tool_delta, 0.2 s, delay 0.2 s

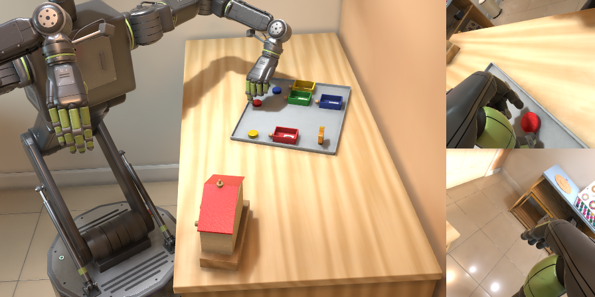R -314 639 915, 0 100 0, 28 0 -96, 96, tips 15 -12 123, 21 106 124, 4 106 125, -13 107 122, -28 104 102. L 69 962 1533, 0 100 0, 62 0 78, 23, tips 15 -20 124, 15 -74 125, 6 -43 74, -10 -40 66, -21 -39 60. Base. Camera 1000, -3 61 79, 100 4 0

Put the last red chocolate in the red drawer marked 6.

R500500500500500500500 L499499517500500500492t500495500i500505500m500500501r500500501l501500500 B500500500
